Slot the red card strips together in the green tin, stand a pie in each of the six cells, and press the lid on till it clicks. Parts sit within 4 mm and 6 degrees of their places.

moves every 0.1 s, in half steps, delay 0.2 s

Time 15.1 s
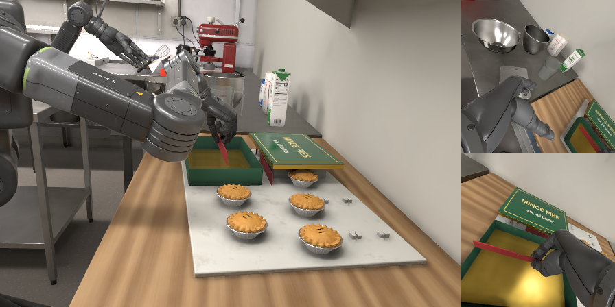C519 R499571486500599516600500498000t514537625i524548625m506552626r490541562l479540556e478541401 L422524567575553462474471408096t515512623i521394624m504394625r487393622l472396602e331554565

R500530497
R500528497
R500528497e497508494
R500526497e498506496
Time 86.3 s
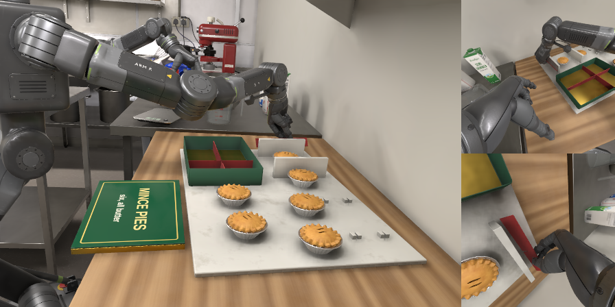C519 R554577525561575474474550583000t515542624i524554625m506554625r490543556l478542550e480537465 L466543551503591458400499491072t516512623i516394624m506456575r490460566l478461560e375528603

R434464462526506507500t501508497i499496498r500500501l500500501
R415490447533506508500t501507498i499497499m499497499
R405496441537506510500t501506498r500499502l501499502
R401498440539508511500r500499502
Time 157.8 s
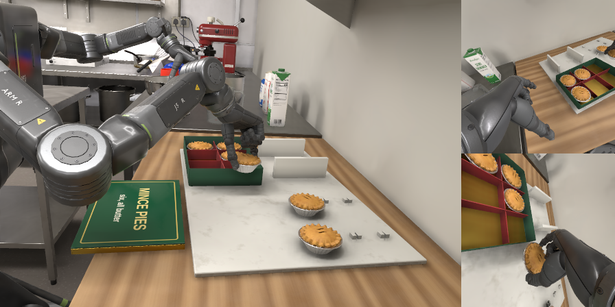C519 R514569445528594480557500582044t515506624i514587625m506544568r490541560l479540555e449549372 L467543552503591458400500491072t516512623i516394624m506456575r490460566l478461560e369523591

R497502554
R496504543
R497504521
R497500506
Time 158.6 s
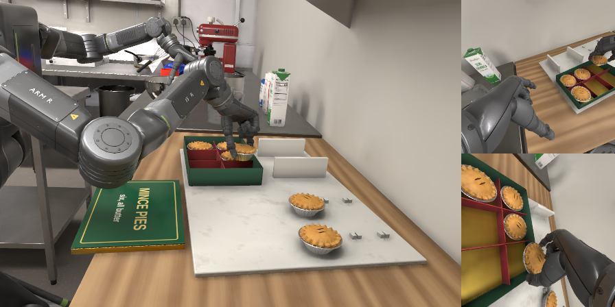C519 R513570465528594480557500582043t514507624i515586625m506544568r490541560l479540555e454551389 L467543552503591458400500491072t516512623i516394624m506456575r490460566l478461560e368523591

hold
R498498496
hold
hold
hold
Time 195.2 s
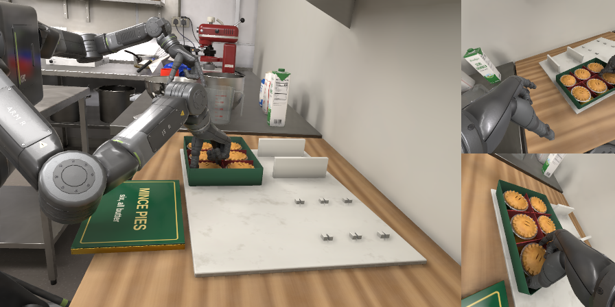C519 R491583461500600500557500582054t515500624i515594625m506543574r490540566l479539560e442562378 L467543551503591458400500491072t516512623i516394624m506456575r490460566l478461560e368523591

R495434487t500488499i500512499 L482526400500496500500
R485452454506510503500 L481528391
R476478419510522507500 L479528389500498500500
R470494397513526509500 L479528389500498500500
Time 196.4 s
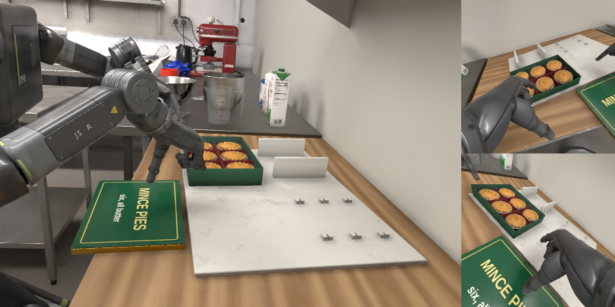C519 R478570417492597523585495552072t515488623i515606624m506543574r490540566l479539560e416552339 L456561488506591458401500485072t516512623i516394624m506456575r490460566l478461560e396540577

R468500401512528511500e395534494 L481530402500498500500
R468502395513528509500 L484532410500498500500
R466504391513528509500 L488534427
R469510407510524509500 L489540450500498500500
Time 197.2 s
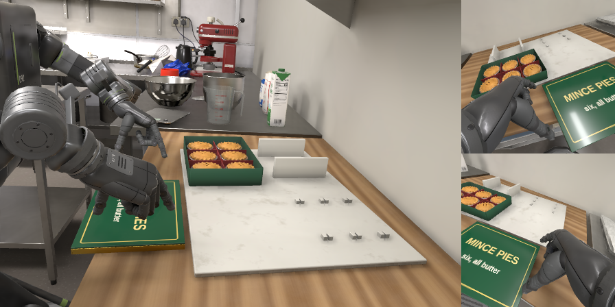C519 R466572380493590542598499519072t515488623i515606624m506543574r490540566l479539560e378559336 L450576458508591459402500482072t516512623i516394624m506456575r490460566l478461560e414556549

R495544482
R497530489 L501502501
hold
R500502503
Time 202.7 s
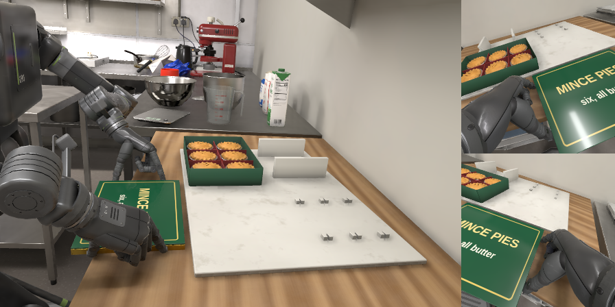C519 R464590379493591541598500518072t514487623i514606624m506543574r490540566l479539560e369565342 L451591452508591459402500482072t513512623i514394623m506456575r490460566l478461560e411562544

R500452506 L501452499t505499501
R500436506 L500436497i503503501
R500432508 L501430499t506499500i503505502e531472490
R505434515 L506432505i503506502e528468496
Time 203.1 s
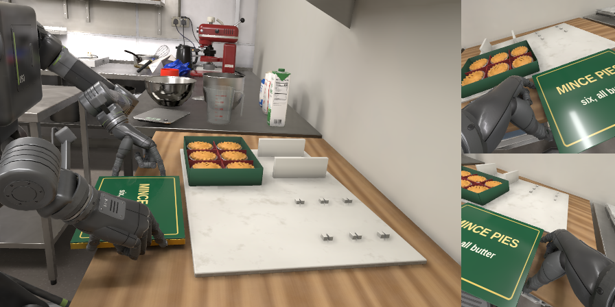C519 R464586379493591541598500517072t514488623i515605624m506543574r490540566l479539560e370564341 L451586452508591459402500482072t513513622i514395623m506456575r490460566l478461560e412561544

R511440526t506502500 L512438516t506498500i503507503e520468508
R525460550t506503501 L526460540i503508503e500472533
R536480570 L537482561t504497501i503509503e483478555
R542494581t508503501i503501500 L543496572t504497501i503509503e470482562
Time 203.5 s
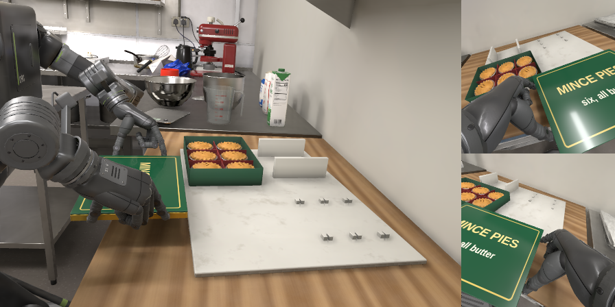C519 R465573381493591541598500517072t514487623i515605624m506543574r490540566l479539560e376560337 L452573454508591459402500482072t514513622i515397624m506456575r490460566l478461560e417555544

R542498584t508503501 L543498574t504496501e466482561
R542498581 L543498572i504507502e467480557
R542498581t508503501 L542498570t506497500i504505501e467478551
R542498581 L543498569t506498500i504503500
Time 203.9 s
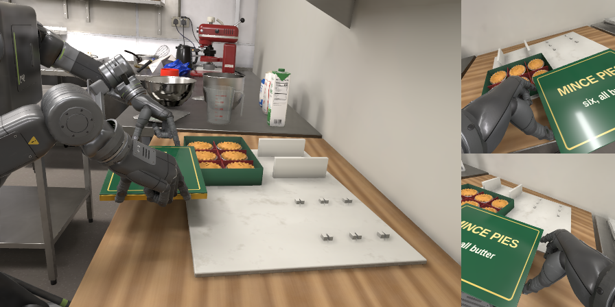C519 R473572395492591541598500518072t514487623i515606624m506543574r490540566l479539560e390556334 L460572468508591459402500481068t515512622i514401626m506456575r490460566l478461560e411551557

R542498581 L543498569t505499500i504502500
R542500581t509504500 L542498570t502499500
R542498584 L543498572t502499500
R542498584t511503500 L543498572t503499500i504505502
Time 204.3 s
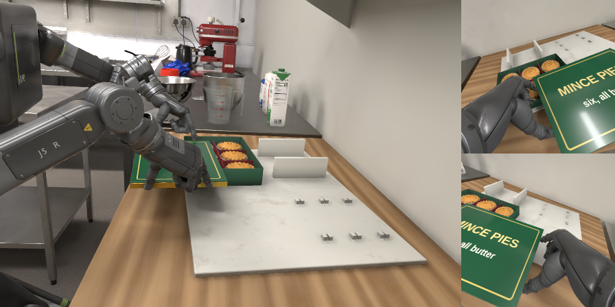C519 R482572410492591541598500518072t514488623i516606624m506543574r490540566l479539560e406555337 L469572483507591459402500482066t516509623i515401625m506456575r490460566l478461560e405547567

R542498584t507503501i501499501 L542498570t505499500i504506502
R541498583t505503501 L540496569t504499500i504507502
R541498583t505504501 L542496570i504507502
R541498583t502504501 L541498567i504507502e490480517
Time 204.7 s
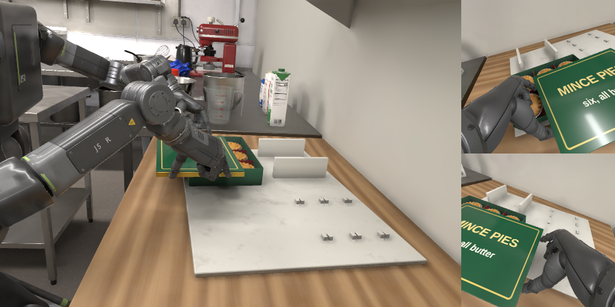C519 R492572426493591541598500518072t515488622i516606624m506543574r490540566l479539560e421561349 L479572499507591459402499481065t515509622i515400625m506456575r490460566l478461560e399543573

R539498582t505504501 L541498567i504507502
R535496575t504504501 L535496559
R528496561t506503501i502499501 L528494547
R515496538t502503501 L514496523
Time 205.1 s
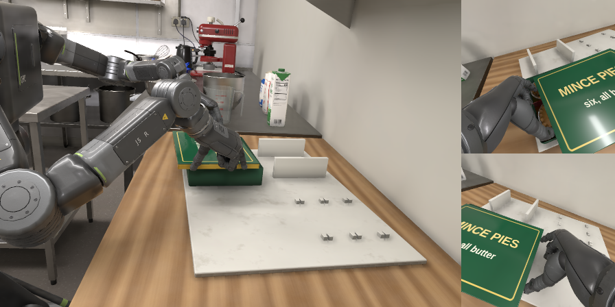C519 R501573441492591541598500518071t512489622i515606623m506543574r490540566l479539560e433564364 L488573515507591459402500481064t517508622i515403626m506456575r490460566l478461560e397539577

Rt507503501i502498501 Li504504501
Rt507503501 Li504503501
Rt508503501 L498494490
Li504502501
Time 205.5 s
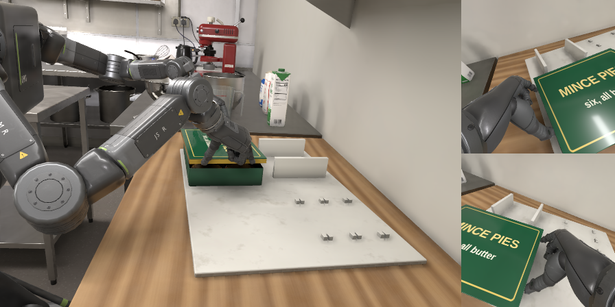C519 R505573449493591541598500518071t511489622i515606624m506543574r490540566l479539560e437565372 L492573522507591459402500481063t517508622i515404626m506456575r490460566l478461560e396538578

Rt505503501
Rt507503501
Rt506503501 Li503501500
Rt505503501
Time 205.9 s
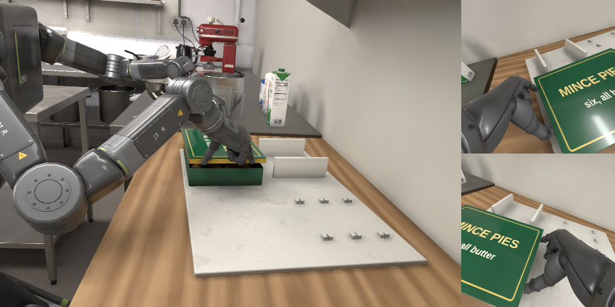C519 R505573449493591541598500518071t512489622i515605624m506543574r490540566l479539560e437565372 L492573522508591459402500481063t517508622i516403626m506456575r490460566l478461560e396538577

Rt507503501 Li503500500
Rt502504501i503499500
Rt507503501
Rt505503501
Rt506502501
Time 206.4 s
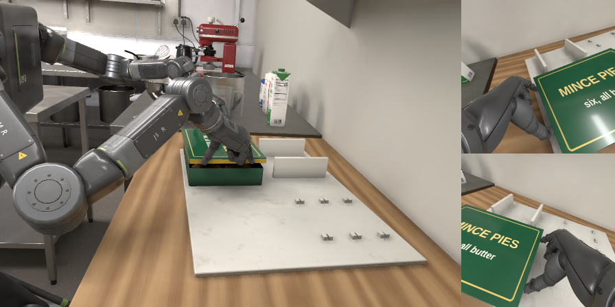C519 R505572449493591541598499517069t512490622i515604624m506543574r490540566l479539560e437565372 L492573522507591459402500481063t517508622i516403626m506456575r490460566l478461560e396538577

Ri503503499
hold
R498500509500500503500i503504499 L504500493497504500500
R501502511497504506500t504503501i503505499 L511506499496506504500i502502501
R501506511497504506500t506502501 L511510499496506504500
R499508510t506501501i503503499 L508512497497506503500
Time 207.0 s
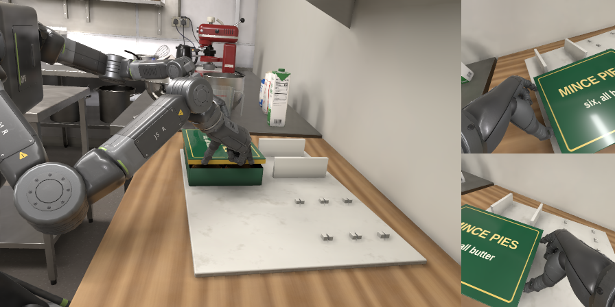C519 R505573449492591541599501517069t513490622i515604624m506543574r490540566l479539560e438565372 L493573523506591459402499482063t516507622i516402626m506456575r490460566l478461560e396538577

R496508507t502501500 L501510493497504500500
R494506503501500501500t506501500 L497504489497502500500i503502500
R493502499t502501500i502502500 L492502485i503501500
R493500496t505501500 L492500482
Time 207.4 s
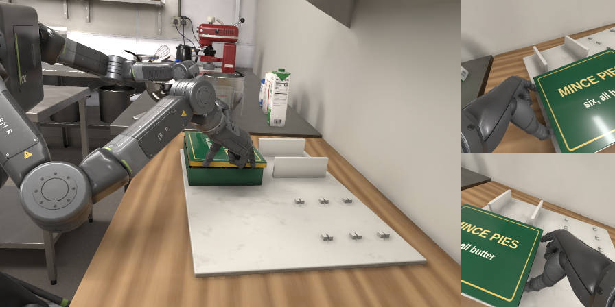C519 R505575450491591540599503515069t512491623i516606623m506543574r490540566l479539560e438565374 L494576524504590457401496484063t516507622i515402626m506456575r490460566l478461560e398539576

R490500496501500499500 L492500482
R491502498503500497500t507500501i502501500 L494500483501502499500i503502501
R493504499504500496500t505501501i502501500 L494498486501502496500
R494508500504500496500t506500501 L495498487503504494500i503503501
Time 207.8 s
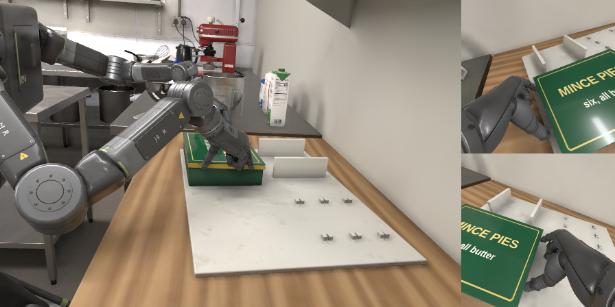C519 R504576449491591540599503515069t512491622i516606623m506543574r490540566l479539560e437565372 L493577522504590457401496484063t516507622i515402625m506456575r490460566l478461560e398539576

R496508502506500497500t505500500i501500500 L497498489i503504501
R497510503506500497500t506500500 L498500490503502497500
R496506504
Rt502502500 Li503504501
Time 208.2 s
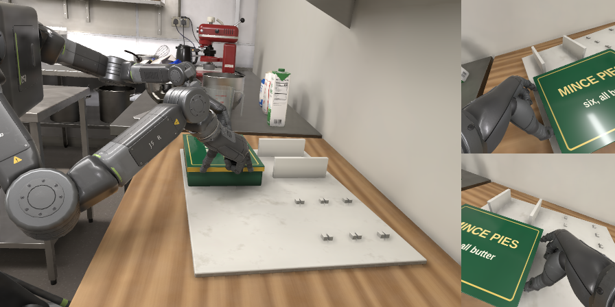C519 R504578448493590542599501515069t512491623i516606623m506543574r490540566l479539560e435567371 L493577522506591459401499484063t516507622i515402625m506456575r490460566l478461560e397540576

Rt506501500i501500500
R497500506501500499500t505501500
Rt507501500 Li503505502
R497498503t505502501i502500500
Rt506502501
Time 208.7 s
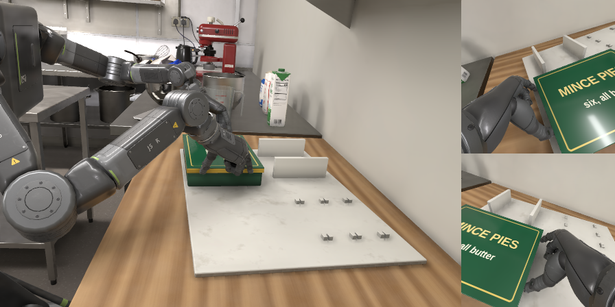C519 R504578448494590543599500515070t512490622i515605624m506543574r490540566l479539560e434567370 L493578522506592460401500484064t516508622i515402626m506456575r490460566l478461560e397540576

Rt504502501i502500500 Li503504501
Ri502498501 Li503503501
R497498500t506502501i502497501 L496496496i503502500
R498496490i502496502 L493494505
R501488484503498500500t501502500i501495501 L491488510497502497500i503501500
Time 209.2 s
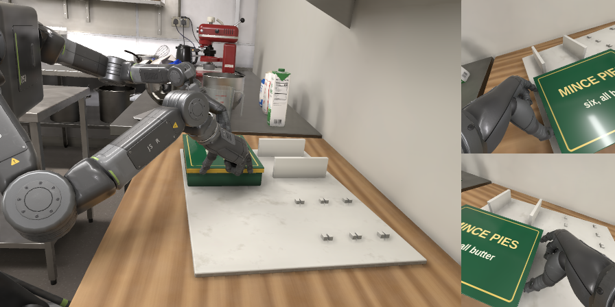C519 R504578448494590543599500515069t513490622i515605624m506543574r490540566l479539560e434567370 L493578522506591460401500484063t516508622i515403626m506456575r490460566l478461560e397540576

R502474486504496501500t503501500i500497501 L488476508491498498500t500501501
R500470497507496501500t500498500i499503499 L488474495489496498500t497503501i499495499
R497478516507496501500t500496501i499505499 L495482479489496498500t497503501i497492498
R494488530507498501500t498497500i499504499 L500492467490498499500t498503500i497492498
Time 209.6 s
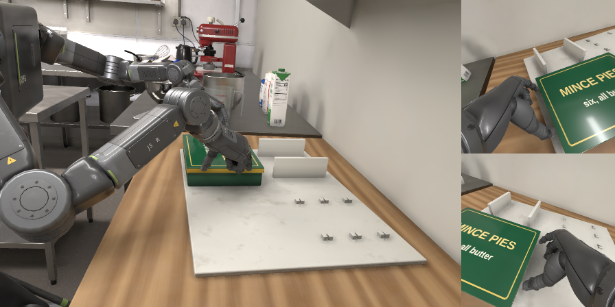C519 R505575446493589545599500517065t517492623i517601625m506543574r490540566l479539560e434566369 L491574523508590457401500483064t518509623i519404626m506456575r490460566l478461560e395539578

R493496537t500498500 L504498463493500499500
R493500531504500501500t499499500 L504500469
L501498482e510496495
hold
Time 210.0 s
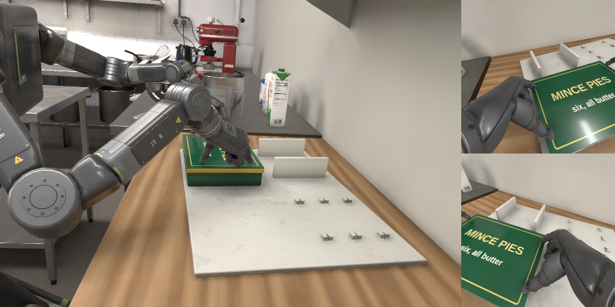C519 R504573452491587548598500518072t516488623i516606624m506543574r490540566l479539560e435567372 L492573516509587451402500482072t516512623i515395624m506456575r490460566l478461560e396541577

hold
hold
hold
hold
R497498497 L496498499
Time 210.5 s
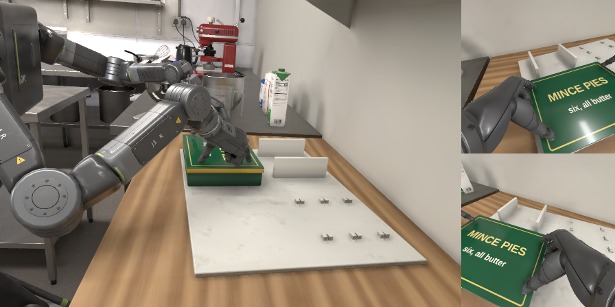C519 R503574453491587549598500518072t515488623i516606624m506543574r490540566l479539560e435567373 L492573515509587451402500482072t515513623i515395624m506456575r490460566l478461560e397540576

hold
R496498499
hold
hold
hold
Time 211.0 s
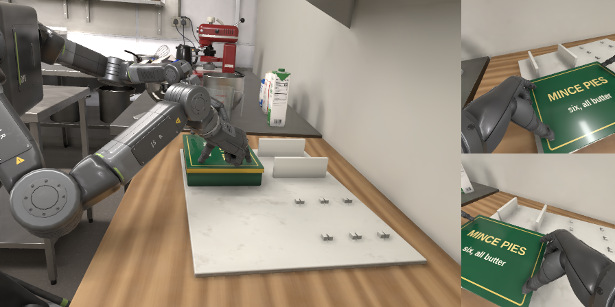C519 R503574453491587549598500518072t515488623i516606624m506543574r490540566l479539560e435567373 L492573515509587451402500482072t515513623i515395624m506456575r490460566l478461560e396540576

Re505488486
Re511472473
Re514462464
Re513466468
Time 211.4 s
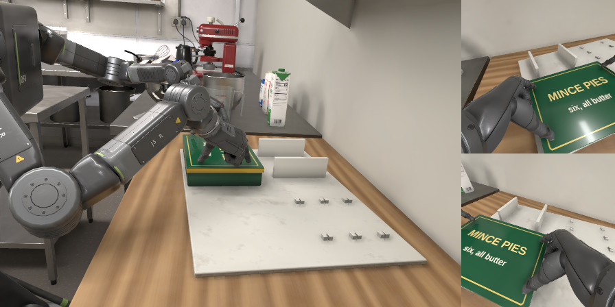C519 R503574453491587549598500518072t515488623i516606624m506543574r490540566l479539560e436567372 L492573515509587451402500482072t515513623i515395624m506456575r490460566l478461560e396540576

L499498499
hold
hold
hold
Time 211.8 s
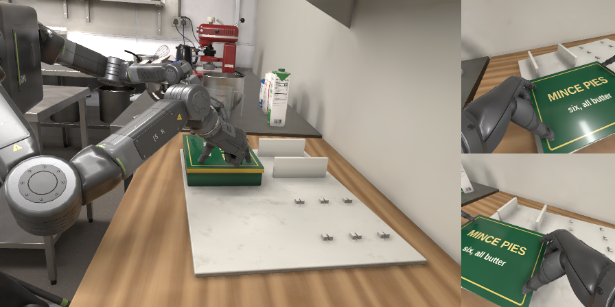C519 R503574453491587549598500518072t515488623i516606624m506543574r490540566l479539560e438560366 L492573515509587451402500482072t515513623i515395624m506456575r490460566l478461560e396540576

R497502497 L499502499
R497508497 L500508500
R499510499 L499512501
R499512499500502500500 L499512501
R499510499 L499510501500502500500
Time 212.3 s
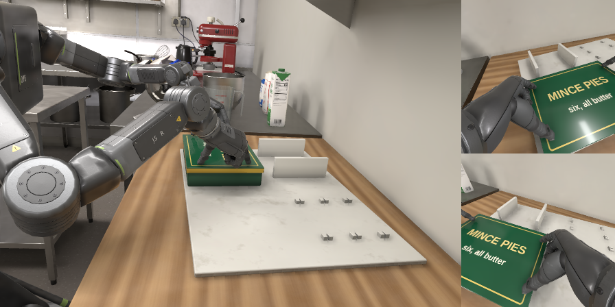C519 R503575453491587549598500518072t515488623i516606624m506543574r490540566l479539560e437561366 L492575515509587451402500482072t515513623i515395624m506456575r490460566l478461560e396541576

R497514500 L499514501t499499500i500499500
R497518500 L500518500
R497522500i499500500 L500522500t497498500
Lt496497501
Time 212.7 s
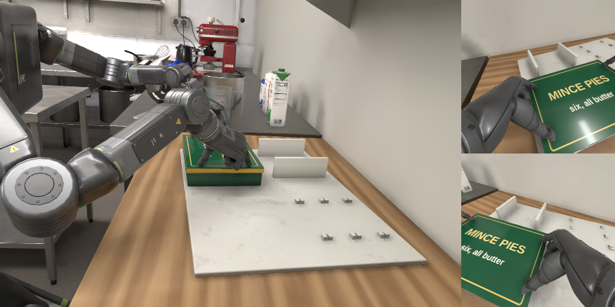C519 R503576453491586550599500517073t516487623i516606624m506543574r490540566l479539560e437561366 L492575515509587451401500483073t518514623i516395624m506456575r490460566l478461560e396541576

R496520502t496502501 Lt495496501i498498499
R496520502499502499500i498500500 Lt494496501
Lt493496501
Rt495502500 Lt493495501
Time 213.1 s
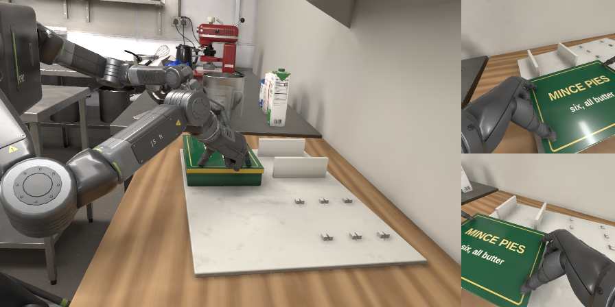C519 R503576452491586550598500517073t518487623i516606624m506543574r490540566l479539560e437561366 L492576515509586451401501483073t518514622i516395624m506456575r490460566l478461560e396542576

Rt494502500i497499500 Lt492495501i497498499
R497516503 L499516499
R497502503t493502500 L499502501t492495501
R497484500i497498500 L499484501
R497468494t494501500 L497468506t492496500
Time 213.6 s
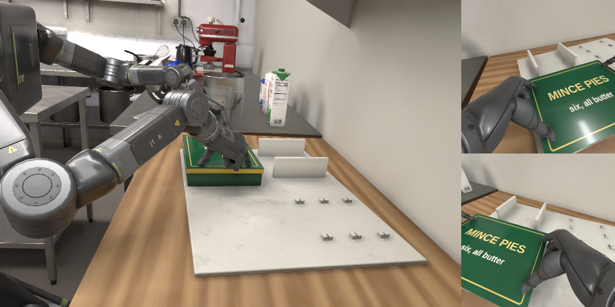C519 R503576453492586550599500517072t517488623i516607623m506543574r490540566l479539560e437562366 L492576515508586450401500483073t517513623i515394623m506456575r490460566l478461560e396542576

R494452489t498500500i500499501 L492452509t497498500i500501500
R485440475t503499500i502501500 L478440518t504502500i502501501
R480430460t504498500 L466432531t506504500
R476422446 L458422540
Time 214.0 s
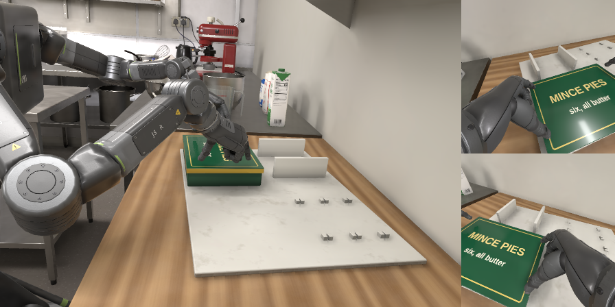C519 R502569451492587549599500516070t511489623i513605624m506543574r490540566l479539560e438560365 L491569517508587451401500483068t509508623i514394623m506456575r490460566l478461560e396539577

R473418440 L456418546
R473420440 L456418546
R475424445 L457424545e460458526
R479438454 L465438536e468464520
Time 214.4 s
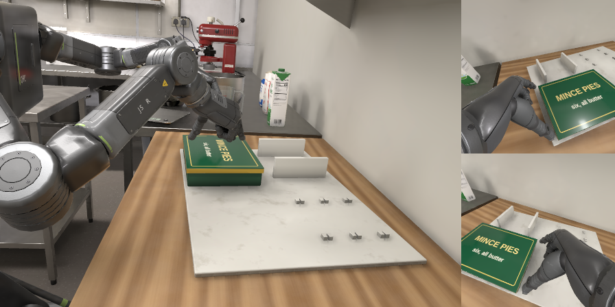C519 R497553440493587550599499516071t515488623i515603625m506543574r490540566l479539560e437553357 L483553525509587451401500483072t515512623i515394624m506456575r490460566l478461560e389532583

R484454467 L474454525
R492476485 L486478512
R497490494
hold
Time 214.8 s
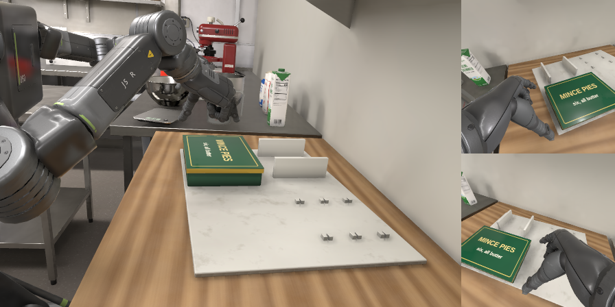C519 R494542432493587550599499516071t515488623i515603625m506543574r490540566l479539560e436546350 L477542532509587451401500483072t515512623i515394624m506456575r490460566l478461560e382525587

hold
hold
hold
hold
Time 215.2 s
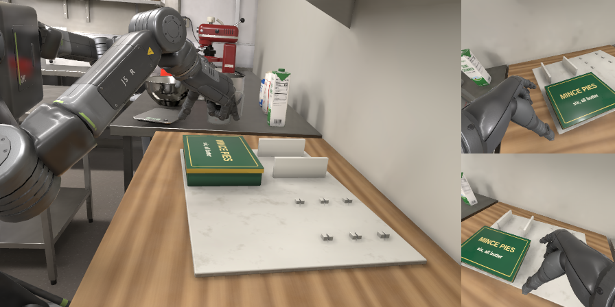C519 R494542431492587549599500517071t515488623i515603625m506543574r490540566l479539560e436545350 L477541532508587451401500483072t515512623i515394624m506456575r490460566l478461560e382525588

hold
hold
hold
hold
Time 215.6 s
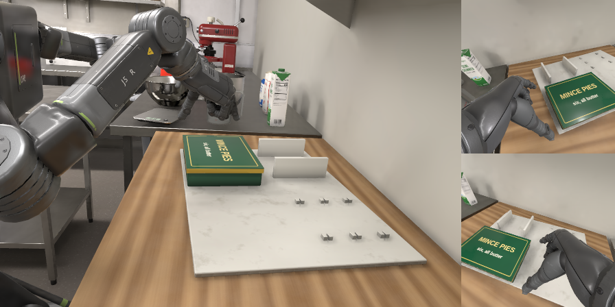C519 R494542431492587549599500517071t515488623i515603625m506543574r490540566l479539560e436545350 L477541532508587451401500483072t515512623i515394624m506456575r490460566l478461560e382525588

hold
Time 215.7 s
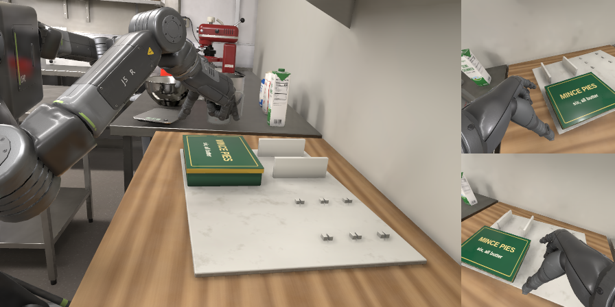C519 R494542431492587549599500517071t515488623i515603625m506543574r490540566l479539560e436545350 L477541532508587451401500483072t515512623i515394624m506456575r490460566l478461560e382525588

hold
hold
hold
hold
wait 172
done
